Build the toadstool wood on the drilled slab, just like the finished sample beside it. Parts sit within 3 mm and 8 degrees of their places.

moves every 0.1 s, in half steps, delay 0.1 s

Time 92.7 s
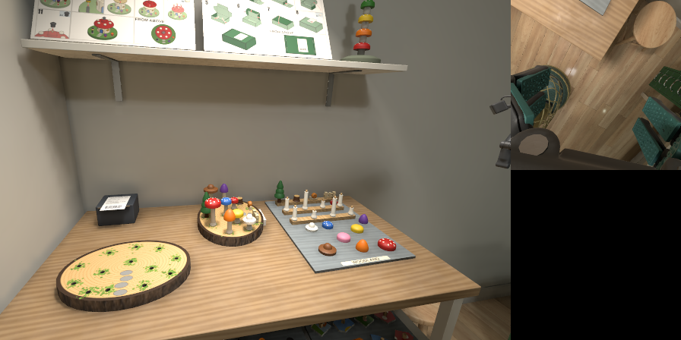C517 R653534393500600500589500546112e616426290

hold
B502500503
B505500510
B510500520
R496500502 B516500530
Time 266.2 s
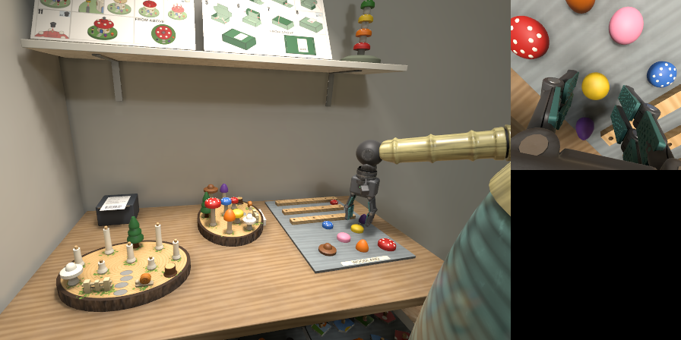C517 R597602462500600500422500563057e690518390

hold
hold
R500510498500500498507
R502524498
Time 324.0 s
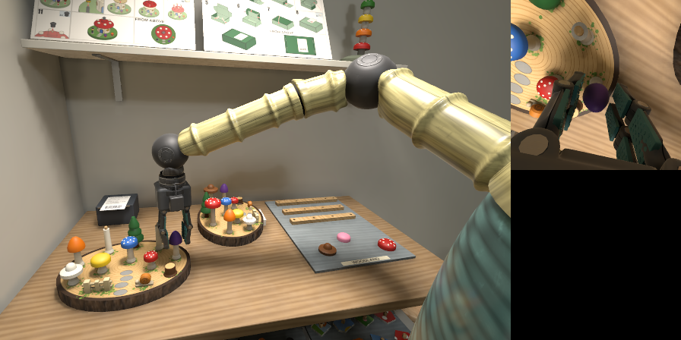C517 R452594407500600500589500545063e564493404

hold
hold
R500488500
R500470500
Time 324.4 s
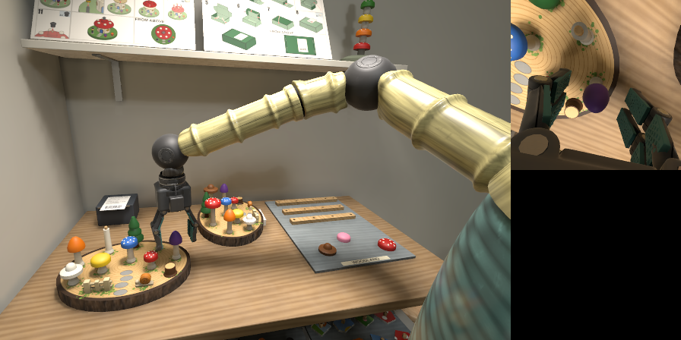C517 R452593407500600500589500545074e564492404

R508448500
R520432503e532466495
R544430507e554464501
R572444514e576464506
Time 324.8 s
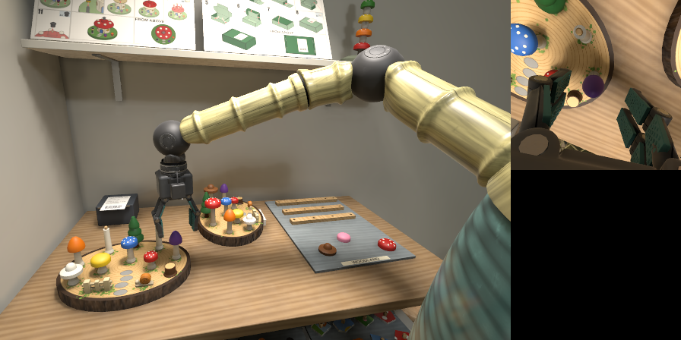C517 R455581408500600500589500545074e571485403

R592464518e592470510
R602486519e598482513
R604504519e598490513
R604514519e596496510
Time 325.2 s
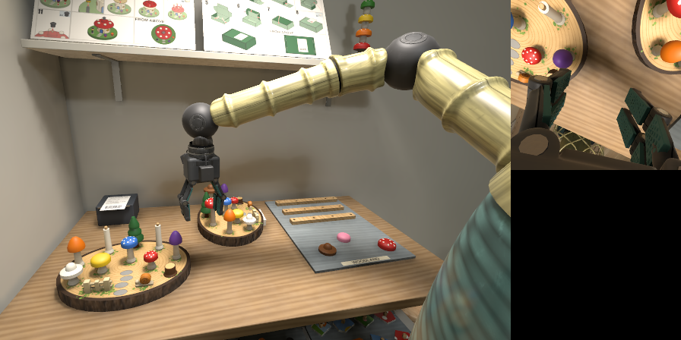C517 R475575412499600500589501545074e592480406

R604516519e596500508
R604518519e594504504
R602518519e594506502
R604518519e596508498
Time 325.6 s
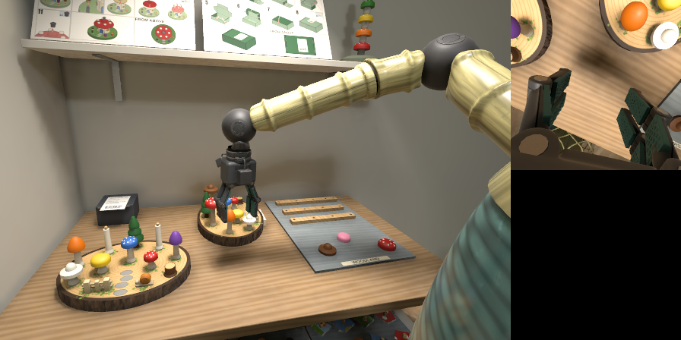C517 R498579416499600500589501545074e613481407

R604516519e596508494
R602516519e594512492
R602516519e594516490
R602518519e596518486
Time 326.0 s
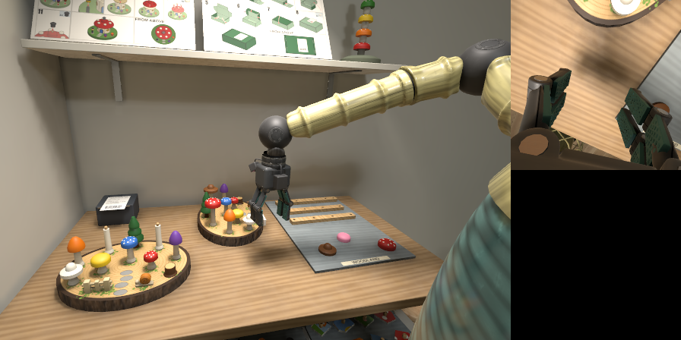C517 R520583420499600500589501545074e635484405

R602516519e594522482
R602516519e595522478
R602518519e595524474
R602518519e593528470
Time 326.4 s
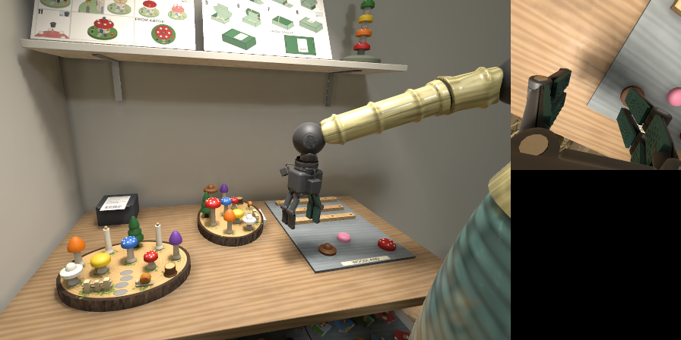C517 R543587424499600499589501545074e657489401

R602516519e593532466
R602516517e591536464
R602516519502500498500e591538460
R602516519e589540456
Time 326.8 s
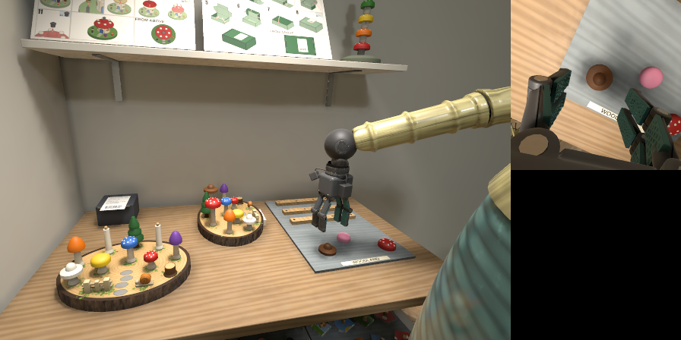C517 R566590428499600499589501545074e678497392

R602516519e583544454
R602516519e579548452
R602518519e577554450
R602520519e571558450
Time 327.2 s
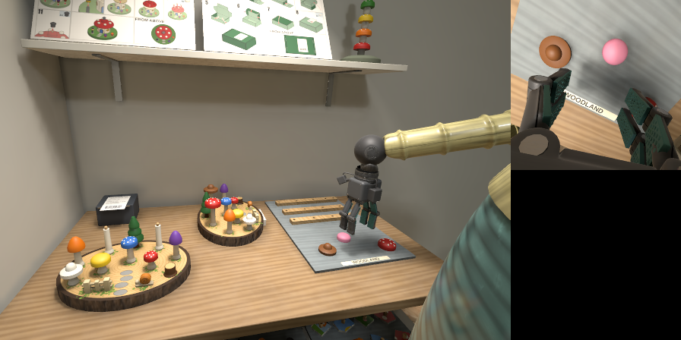C517 R589594433499600500589501546074e696509381

R596520518
R584522516
R564524512
R538526507
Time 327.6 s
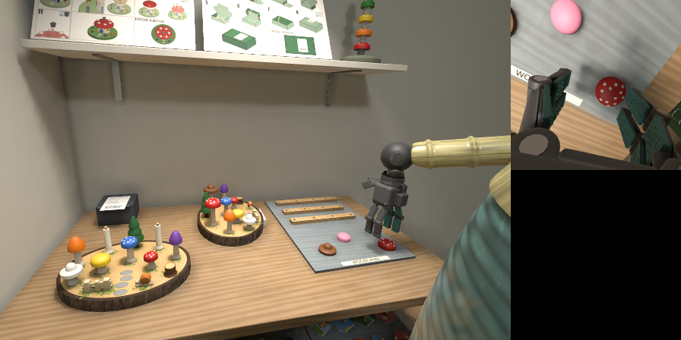C517 R608599436499600500589501546074e709520372

R516520504
R504510502
hold
hold
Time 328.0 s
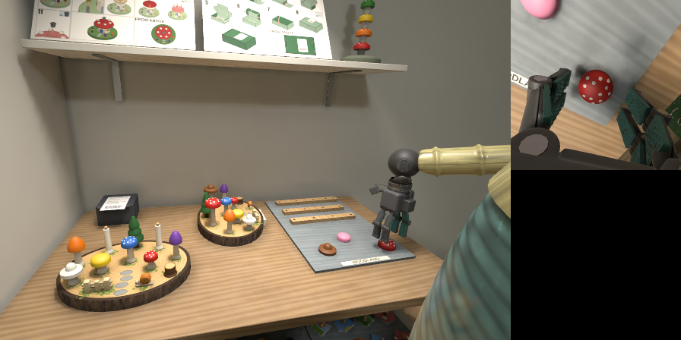C517 R612603437500600500589500545074e709522371

R498510500
R496522500
R498528500
R498526500
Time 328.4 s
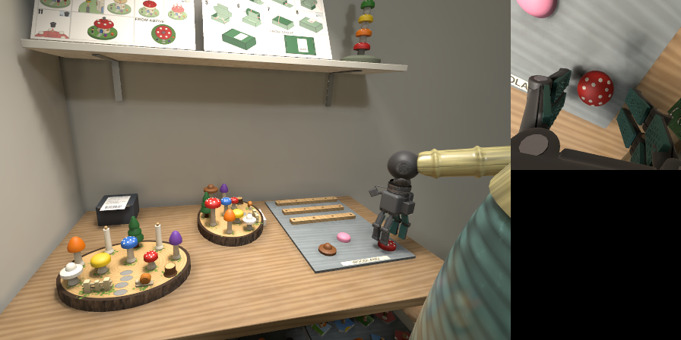C517 R612607437500600500589500545074e709521372

R498522500
R498514498
R500506498
hold
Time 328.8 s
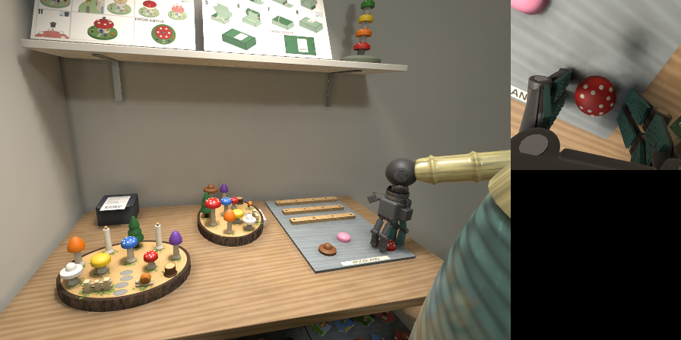C517 R612611437500600500589500545074e708522373

hold
hold
R498500500500500500460
R498500500500500500460
R498498500500500500460
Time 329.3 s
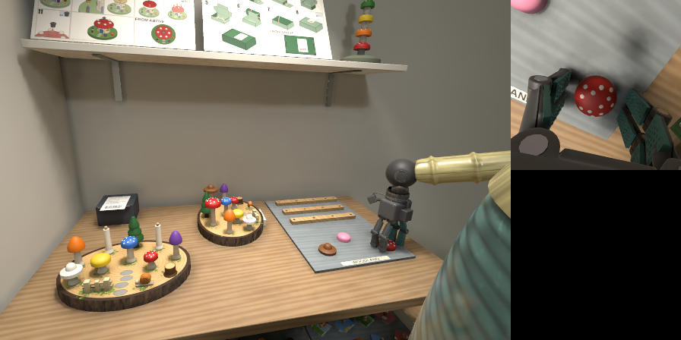C517 R612611437500600500589500545062e708522373

R500498498500500500460
R500498498500500500490
R498498498500500500490
R496490500500500500490
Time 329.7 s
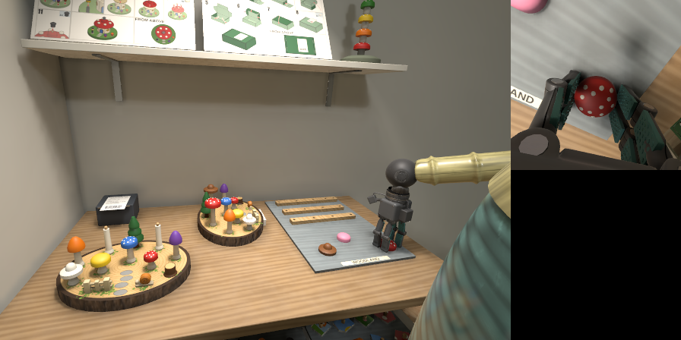C517 R612611437500600500589500545052e708522373

R492474500e500500500
R474460495500496500500
R446456491500494500500
R418460490500492498500
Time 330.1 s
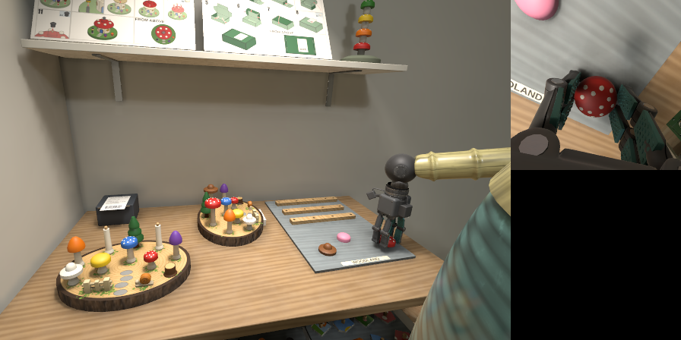C517 R608605437500600500588500547052e705518375

R400468489500488500500
R392476487500486500500e425446556
R392480485500486502500e419456556
R394484485500486502500e413454554
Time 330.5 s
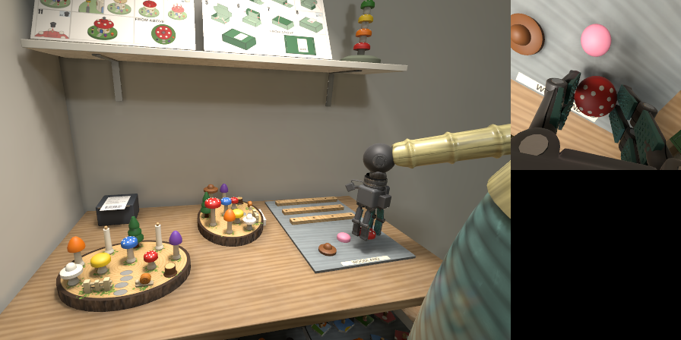C517 R586599434501600500584499555052e688505388

R394486487500486502500e413458550
R390484487500484502500e409464548
R390484487500482502500e409468544
R392484485500482502500e407472540
